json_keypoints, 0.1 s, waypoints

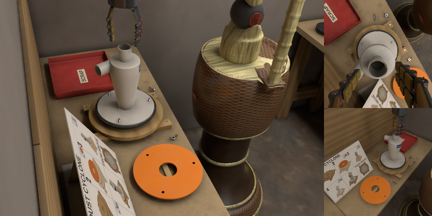R 511 54 379, 0 1 -100, -91 42 1, 76. Camera 672 1126 992, -21 -73 -65, -97 24 5
{"arm": {"points": [511.3, 53.8, 498.5, 554.7, 34.4, 378.2, 467.0, 74.5, 378.8]}}

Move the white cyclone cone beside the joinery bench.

{"arm": {"points": [510.5, 54.4, 498.1, 554.5, 34.1, 378.2, 467.0, 74.6, 378.1]}}
